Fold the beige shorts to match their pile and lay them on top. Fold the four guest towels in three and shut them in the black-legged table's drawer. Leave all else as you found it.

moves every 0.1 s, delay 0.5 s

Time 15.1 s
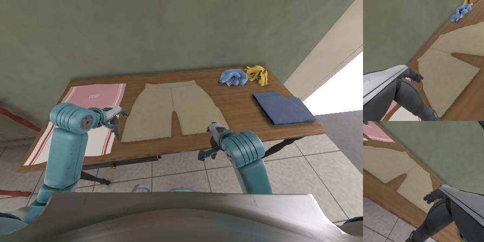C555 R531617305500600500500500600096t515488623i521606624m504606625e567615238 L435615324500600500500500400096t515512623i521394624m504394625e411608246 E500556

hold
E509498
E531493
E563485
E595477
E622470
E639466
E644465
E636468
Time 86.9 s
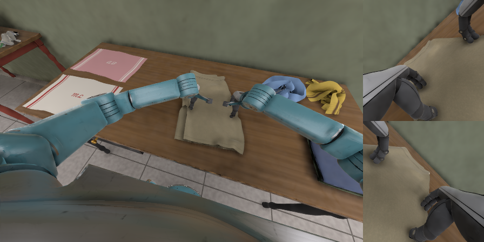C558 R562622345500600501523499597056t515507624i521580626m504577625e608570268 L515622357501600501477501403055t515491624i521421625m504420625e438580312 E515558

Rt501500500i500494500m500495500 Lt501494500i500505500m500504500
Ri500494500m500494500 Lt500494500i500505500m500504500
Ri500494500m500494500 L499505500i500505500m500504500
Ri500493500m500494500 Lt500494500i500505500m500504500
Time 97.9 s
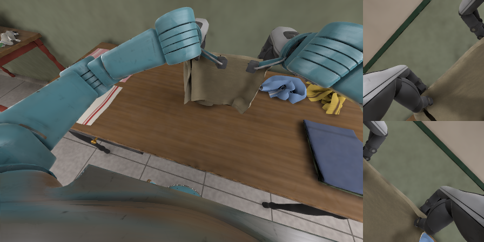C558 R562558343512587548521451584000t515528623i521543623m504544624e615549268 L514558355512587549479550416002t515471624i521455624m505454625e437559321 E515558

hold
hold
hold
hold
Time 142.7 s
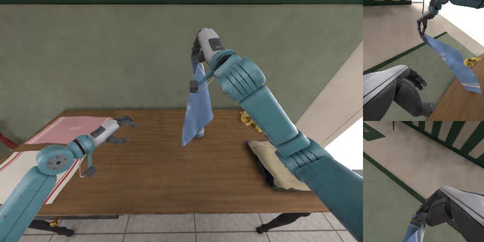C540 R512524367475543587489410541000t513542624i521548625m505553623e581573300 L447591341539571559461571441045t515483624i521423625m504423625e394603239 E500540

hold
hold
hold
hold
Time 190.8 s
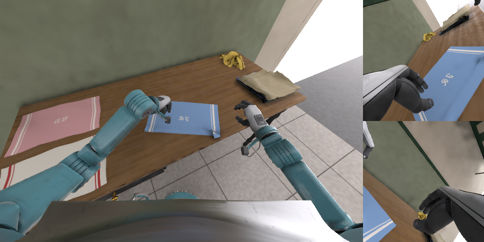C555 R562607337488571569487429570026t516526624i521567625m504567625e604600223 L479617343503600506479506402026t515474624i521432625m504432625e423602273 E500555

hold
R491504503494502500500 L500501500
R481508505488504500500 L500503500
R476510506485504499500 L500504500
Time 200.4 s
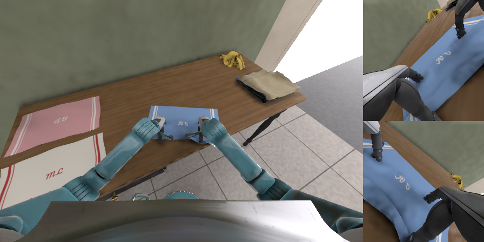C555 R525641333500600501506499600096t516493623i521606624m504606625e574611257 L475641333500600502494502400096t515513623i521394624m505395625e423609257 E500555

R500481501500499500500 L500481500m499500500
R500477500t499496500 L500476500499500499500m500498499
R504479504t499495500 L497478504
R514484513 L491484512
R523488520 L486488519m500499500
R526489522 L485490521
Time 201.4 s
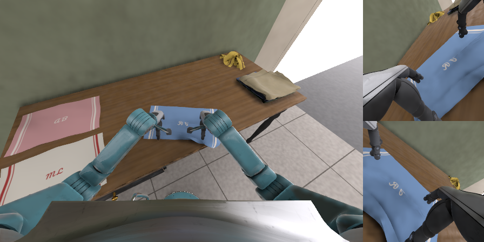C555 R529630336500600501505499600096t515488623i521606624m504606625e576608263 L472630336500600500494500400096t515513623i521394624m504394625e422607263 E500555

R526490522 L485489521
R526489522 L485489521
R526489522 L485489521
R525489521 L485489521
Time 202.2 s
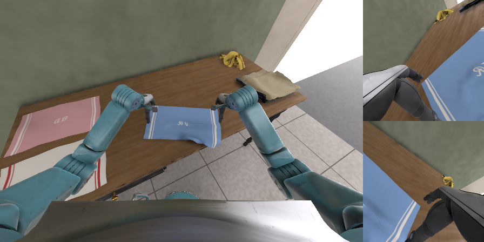C555 R551621355500600501505499600096t515488623i521606624m504606625e585600273 L459621353500600500494500400096t515513623i521394624m504393625e418599274 E500555

R500500500
Rt500502501i500498501m500497501 Lt500493502i500502501m500503500
Rt500507501i500493501m500491500 Lt500487502i500507501m500508500
Rt500511501i500489501m500487500 Lt500484501i500511501m500512500
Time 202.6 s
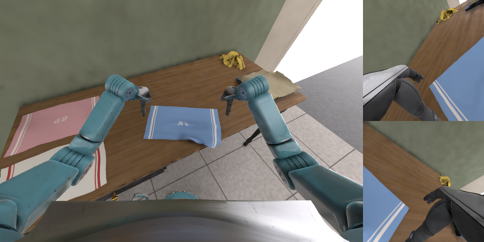C555 R557618361500600501505499600096t515488623i521606624m504606625e587598276 L455618359500600500494500400096t515513623i521394624m504393625e418597277 E500555

Rt500512501i500487501m500488500 Lt500488500i500513500m500512500
Rt500513500i500489500m500488500 Lt500490500i500511500m500512500
Rt499512500i500489500m500488500 Lt500489500i500512500m500512500
Rt500512500i500490500m500488500 Lt500487500i500512500m500512500
Rt500512500i500489500m500488500 Lt500489500i500512500m500512500
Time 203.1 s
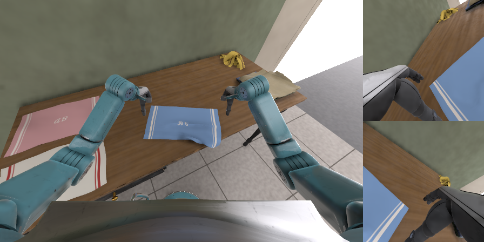C555 R557618361500600501505499600093t516492624i521600625m504600625e587598276 L455618359500600500494500400089t515504625i521400625m504399625e418597277 E500555

Rt500511500i500489500m500489500 Lt500491500i500510500m500511500
Rt500508500i500495500m500495500 Lt501494499i500505499m500503499
Rt500502500i500495500m500497500 Lt500501500i500501500m500501500
Rt500499500i500498500m499500500 Lt500500499i500502500m500501500
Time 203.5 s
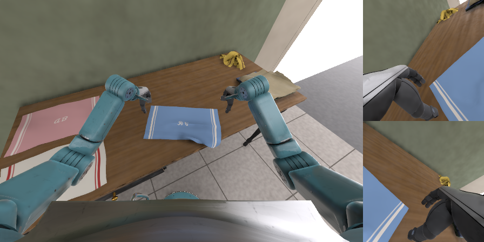C555 R557618361500600501505499600063t515508624i521586626m504585625e587598276 L455618359500600500494500400060t515489625i521415625m505414625e418597277 E500555

Rt500505499i500494499m500497499 Lt501486497i500510498m500506499
Rt500501500i500499500m500499500 Lt500499500i500501500m500501500
Rt500505499i500497499m500498500 Lt500497500i500502500m500501500
Rt500499500i500502500m500501500 Lt499506501i500496501
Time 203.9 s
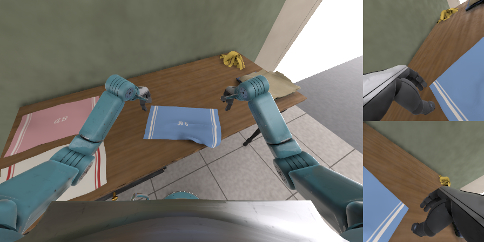C555 R557618361500600501505499600040t515520625i521575626m504574625e587598276 L455618359500600500494500400038t515479624i521426625m505425625e418597277 E500555

Lt500504501
Rt500499500m500501500
hold
hold
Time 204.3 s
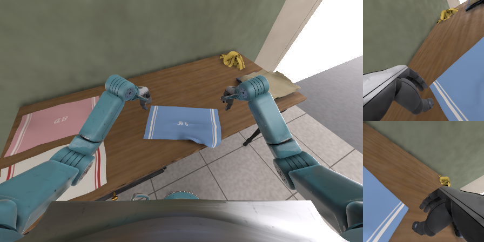C555 R557618361500600501505499600035t515521624i521571625m504572625e587598276 L455618359500600500494500400030t516474623i521430625m505427625e418597277 E500555

R495507505 L502507509
R490514509 L505514517
R487518511 L506517522
R487517511 L505517522501500501500
R487517511 L505517521
R488517510500501499500 L505517519
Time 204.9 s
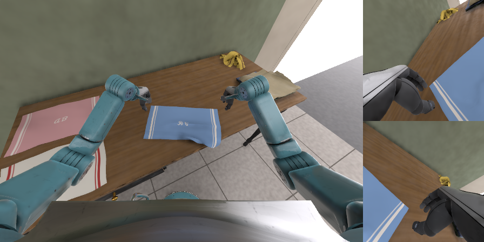C555 R557618361500600501505499600036t515522624i521572625m504573625e586598276 L455618359500600500494500400036t515479625i521428625m505427625e418597278 E500555

R493516507 L503517513
R498516503 L501516505
R500517500 L500516500
R500517499 L500517499
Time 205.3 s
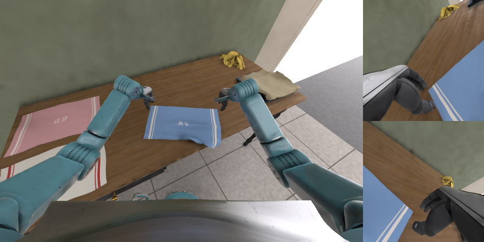C555 R552626365500600501505499600036t515522624i521572625m504573625e581598278 L457625368500600500494500400036t515479625i521428625m505427625e423595282 E500555

R500516500 L500517500
R500515500e502501497 L500516500
R500510500 L500510500
hold
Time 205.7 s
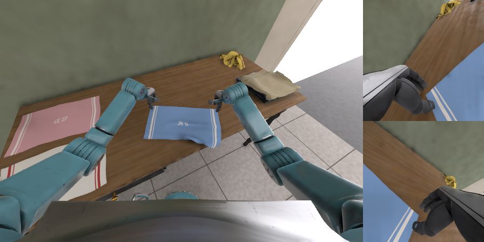C555 R549633368501600501506499600036t515522624i521572625m504573625e578599278 L458632372500600500494500400036t515479625i521428625m505427625e426595283 E500555

hold
hold
R500501500
R500502500 L500501500
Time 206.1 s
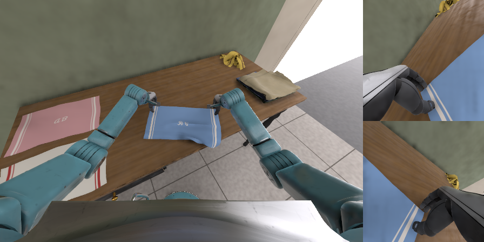C555 R549639368501600501506499600036t515522624i521572625m504573625e578600277 L458639372500600501494500400036t515479625i521428625m505427625e427596282 E500555

R500503499 L500503500
R500503499 L500503500
R500503500 L500503500
R500502501 L500503500
R500502500 L500503500
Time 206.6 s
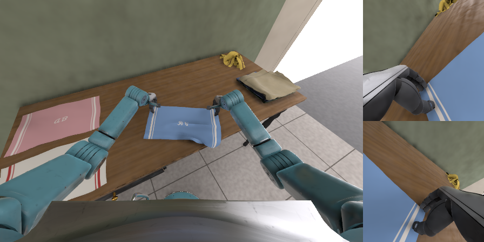C555 R549640368501600501506499600036t515522624i521572625m504573625e578600277 L458640372500600501494501400036t515479625i521428625m505427625e427596282 E500555

R500503500 L500504500
Ri501500500
Rt500500501
hold
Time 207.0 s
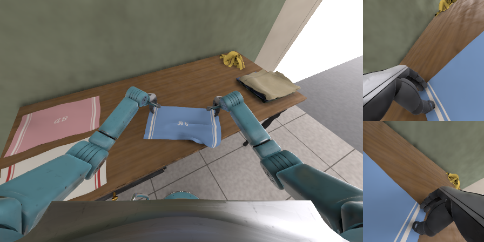C555 R549641368501600501506499600036t515521624i521572625m504573625e578600277 L458641373500600501494501400036t515479625i521428625m505427625e427596282 E500555

R500504500 Lt500499499
R500504500
Lt500499500
Lm500499500
Rt500504500i499498500m500498500 Lt501492499i500504499m500502500
Rt500506500i499496500m500496500 Lt502480495i500512497m500506498
Ri500496500m500496500 L500503500t503468489i499521494m500511497
Rt501506499i500496500m500496500 Lt503468487i499521493m500512496
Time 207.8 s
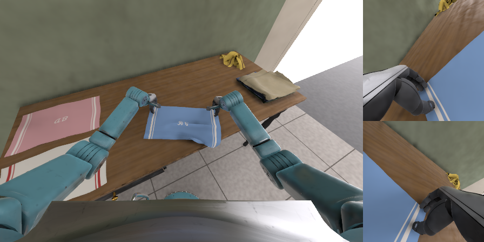C555 R549641368501600501506499600036t515521625i522572625m504573625e578600277 L459641373500600501494501400036t515479624i521428625m505427625e427596282 E500555

R501503500t501506499i500496500m500496500 Lt502478491i500515495m500510498
Ri500496500m500496500 L500502500i500514495m500508499
Ri500496500m500496500 Lt502487494i500514495m500506499
Rt500503500i500495500m500496500 L500502500t502486493i499516494m500507499
R501503500t500503500i500495500m500496500 L500503500t502484492i499517493m500507498
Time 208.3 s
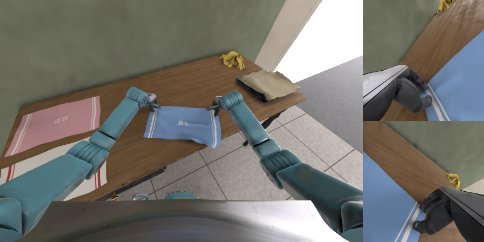C555 R549641368501600501506499600030t514524625i521569625m504569625e578600277 L458641372500600501494501400002t517456618i520443621m505435623e427597282 E500555

Rt500503500i500495500m500496500 L500504500500500500500i498517493m500506499
R501504500t500504500i500495500m500495500 Lt503484492i496517492m500506498
R500500500i500495500m500495500 L500500500t499517509i496491505m500495504
Rt500504500i500495500m500495500 Lt500514509i498494505m500498504
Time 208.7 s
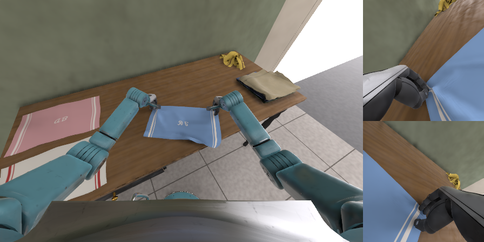C555 R549641368501600501506499600021t515529624i521564625m504564625e578600277 L459642372500600501494501400000t517450617i521445622m504443622e427597281 E500555

R500501501t500504500i500494500m500495500 Lt501511507i498496503m500499503
Rt500504500i500494500m500495500 Lt502508505i499501501m500502501
Rt500504500i500494499m500495500 Lt502506505i500503501m500504501
Rt500505500i500493498m500495500 Lt502506504
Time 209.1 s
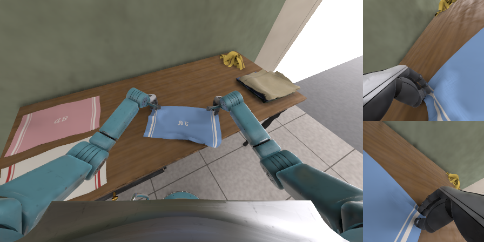C555 R549641368501600501506499600012t515531624i521558626m504559625e578600277 L459642373500600501494501400000t515446616i523451621m504446622e427597281 E500555

R500500500t500505500m500495500 L499504500t502504503i500505499m501505500
R500496500t500503499i500497499m500499499 L499500499i499506498m501507499
R500492500t502519493i498487495m501494496 L499496499t503493496i498512495m501506497
R500489501t504533485i497478490m501489494 L499492499t505477488i496523489m501513493
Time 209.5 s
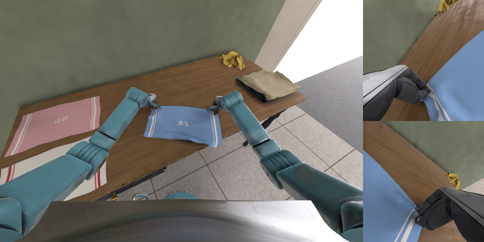C555 R549641368501600501506499600003t515535624i521552626m504553625e578600277 L459641373500600502494502400000t513449621i521448625m504446625e427597281 E500555

R500489500t505539479i496473485m501486492 L499488500t507467480i495528484m501516490
R500489500500500501500m501488493 L499488500t507468482i495526486
R500487498501499501500t505539479 L499487498t507469482i496525486
R499481493503499500500 L500481493503500500500m501516491
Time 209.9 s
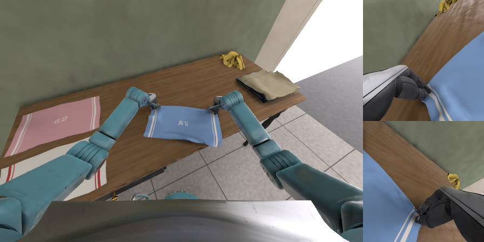C555 R549640367501600501506499600000t515536625i522550626m504550626e578600277 L459640372500600501494501400000t513449623i523448626m504448627e427597281 E500555

R499476487505500500500m501489494 L500475488505500499500t501507502i500499500m499501499
R499473485506501500500 L499473485506500499500t500510501i500497501
R499473486507500499500 L499473485506500500500i501498501m500501500
R499473486506500499500 L500473485506500500500t501504499i500502499m500502499
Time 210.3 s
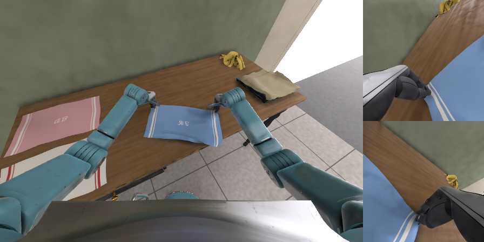C555 R549635368500600501506499600000t515538624i521549625m504547624e579599277 L458636372500600501494501400000t514447622i522452625m504448626e426596282 E500555

R499473485506500500500 L499473485506500499500
R498473485506500500500 L499473486506500499500t500504501i501499500
R498473485506500499500 L500474486506500500500t500502500i501498500
R499473486506500499500 L500473486506500500500t500502500
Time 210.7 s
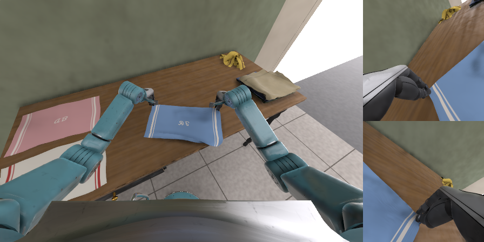C555 R549625363500600509506491599000t515538624i522549625m504546624e583601273 L458625368500600509494509401000t513450622i522449626m503448626e421598277 E500555

R499473486506500499500 L499473485506500500500t499502500i501497501
R498473485506500500500 L499473485506500500500m499499500
R499473485506500500500 L500473485506500499500t499502500i502497501m499499501
R499473486506500499500e506497500 L500473485506500499500t499503500
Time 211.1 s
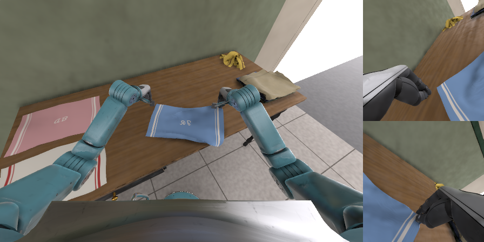C555 R548613357501598518506481598000t515538624i522549625m504546624e585602270 L458614362501598518494518402000t513452621i523453625m503450626e418600273 E500555

R499473486506500499500e505497502 L500473486506500500500
R498473485506500500500e503498503 L499473486506500500500i501497501
R498473485506500500500 L499473486506500500500
R499473486506500499500 L499473485506500500500e494496501
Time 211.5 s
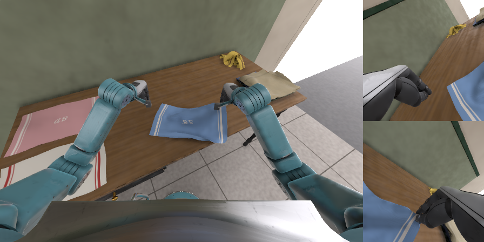C555 R548601351501596528505472596000t515538624i522549625m504546624e587602269 L458602356501596527494527404000t513452620i523452625m503449625e415600271 E500555

R499477488505500499500 L500477487506500499500t499501501e495496502
R499487492503500500500 L500487493e498498501
L500496498i499500500m501501500
Li499501499m501501499
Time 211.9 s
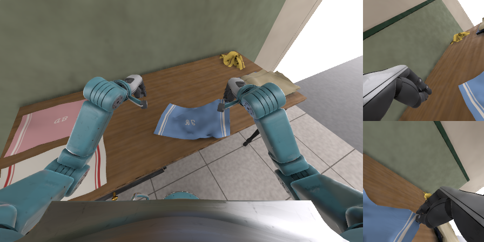C555 R547590345502593536505464593000t515538624i522549625m504546624e588601270 L458590350502593536495536407000t512454620i524451625m502449626e414600271 E500555

hold
R500500500
Lt499500500i500499500
hold
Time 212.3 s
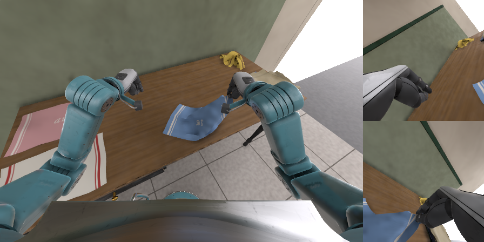C555 R547582341502591542505458590000t515538624i522549625m504546624e588600271 L458583346503591542495542409000t512454621i525450626m502449627e413599271 E500555

hold
hold
hold
hold
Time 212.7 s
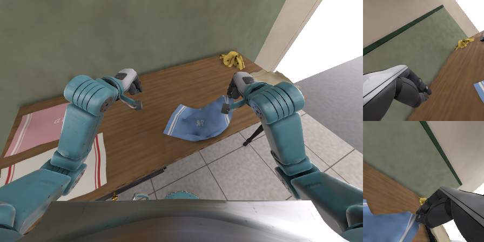C555 R547582341502591542505458591000t515538624i522549625m504546624e588600271 L458583346503591542495542409000t512455621i523452625m503449626e413599271 E500555

hold
hold
hold
hold
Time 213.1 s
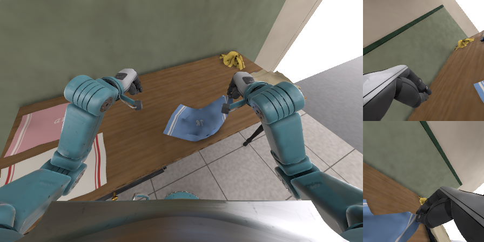C555 R547582341502591542505458591000t515538624i522549625m504546624e588600271 L458583346503591542495542409000t512455621i523453625m503449626e413599271 E500555

hold
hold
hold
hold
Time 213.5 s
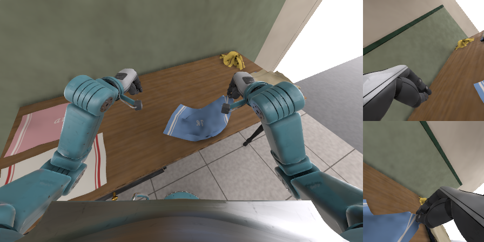C555 R547582341502591542505458591000t515538624i522549625m504546624e588600271 L458583346503591542495542409000t512455621i523453625m503449626e413599271 E500555

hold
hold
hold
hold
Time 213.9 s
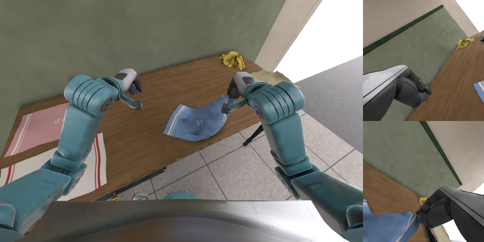C555 R547582341502591542505458591000t515538624i522549625m504546624e588600271 L458583346503591542495542409000t512455621i523453625m503449626e413599271 E500555

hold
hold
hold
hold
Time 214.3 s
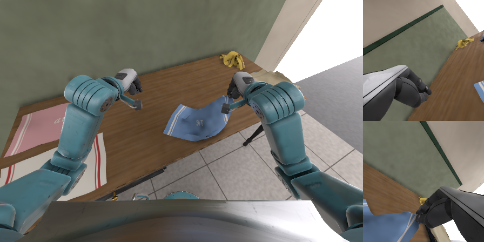C555 R547582341502591542505458591000t515538624i522549625m504546624e588600271 L458583346503591542495542409000t512455621i523453625m503449626e413599271 E500555

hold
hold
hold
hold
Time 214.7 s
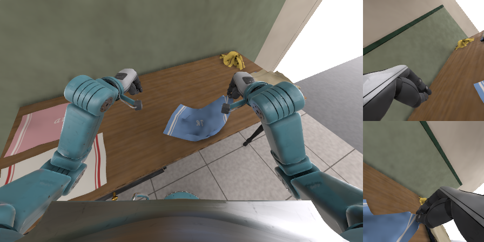C555 R547582341502591542505458591000t515538624i522549625m504546624e588600271 L458583346503591542495542409000t512455621i523453625m503449626e413599271 E500555

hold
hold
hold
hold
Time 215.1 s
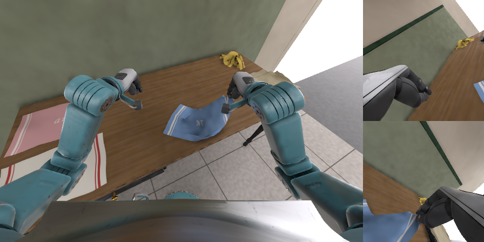C555 R547582341502591542505458591000t515538624i522549625m504546624e588600271 L458583346503591542495542409000t512455621i523453625m503449626e413599271 E500555

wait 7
Lm499500500
hold
hold
Lm501501500
hold
hold
hold
Lm500501499
L501501501t500501500i501498501m499500499
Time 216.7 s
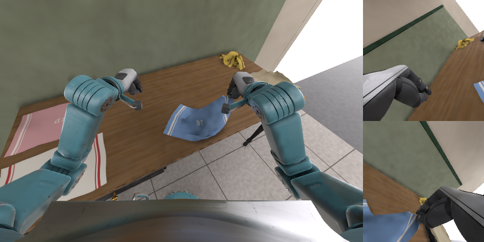C555 R547582341502591542505458591000t515538624i522549625m504546624e588600271 L458583346503591542495542409000t511455621i523453625m503448627e413599271 E500555

L506506505498502501500t500508501i501492502m500493500
L511511508497503501500t500521502i502481503m500483501
L513512510497504501500t500527501i501475502m499476501
L513512510497504501500i500477500m501483499
L513513509496505501500t501511500i499484499m501491499
L513513509497505501500t502504501i498493498m502497499
L513513510497504501500t502501501i498498499
